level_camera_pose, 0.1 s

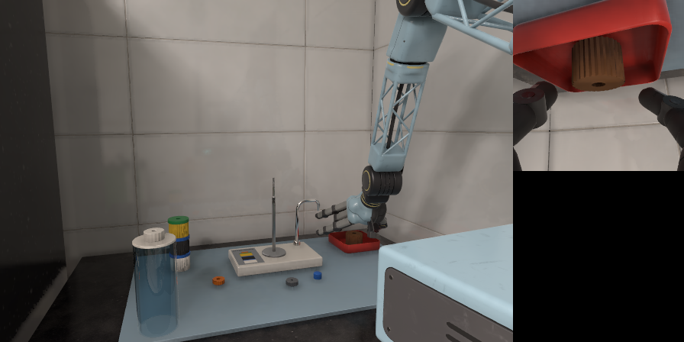R 325 342 1083, -2 70 71, -99 -9 5, 82, tips 0 -53 176, 30 119 162, 0 51 178, -30 121 160. Camera 415, 0 13 99, 100 1 0
R581585521498570571401491505082t500500500i500500500m500500500r500500500

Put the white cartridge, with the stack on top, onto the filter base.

R586575515496570571400491503083t500499500i500505496r500503498
